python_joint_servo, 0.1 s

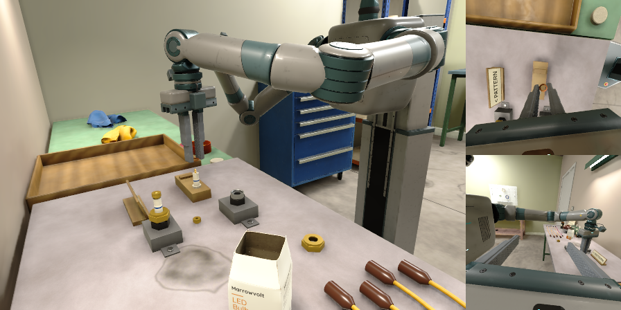R joints 36 34 -1 122 -58 80 -24, 456 -136 291, -11 99 -10, 99 10 -8, 128. L joints 85 28 -74 77 -98 102 -18, 716 190 92, 1 0 -100, -91 -41 -1, 21. Torso joints 695. Camera 834 904 333, -28 -90 -32, -95 31 -5
right.servo_j([0.631, 0.599, -0.020, 2.132, -1.006, 1.393, -0.417])
right.gripper.move(0.128)
left.servo_j([1.487, 0.493, -1.295, 1.349, -1.705, 1.773, -0.314])
left.gripper.move(0.021)
torso.move(0.695)

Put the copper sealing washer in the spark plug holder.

right.servo_j([0.637, 0.600, -0.022, 2.130, -1.005, 1.392, -0.412])
left.servo_j([1.534, 0.658, -1.332, 1.454, -1.623, 1.772, 0.112])
left.gripper.move(0.017)
torso.move(0.693)
